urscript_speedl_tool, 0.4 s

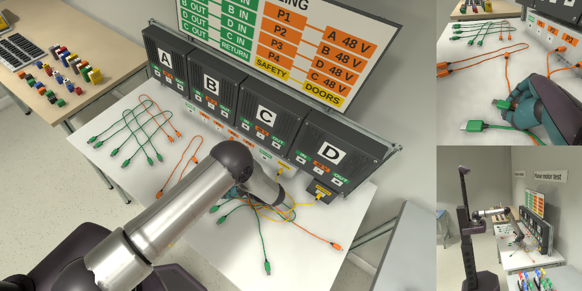R 45 946 412, -55 82 -17, -30 0 95, 1, tips 16 38 123, 15 64 125, 6 44 64, -10 41 57, -21 40 52. Base. Camera 1760, 2 83 56, 100 -3 0

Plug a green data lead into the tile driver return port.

speedl(in_tool([0.045, 0.005, -0.086, -0.18, 0.00, 0.22]), a=5)
rq_move(255)
set_thumb([0.001, 0.002, -0.001])
set_index([0.002, -0.004, -0.001])
set_middle([0.000, 0.003, -0.003])
set_ring([-0.002, 0.002, -0.001])
set_little([-0.001, 0.002, -0.002])
set_base([0.000, 0.000, 0.000])
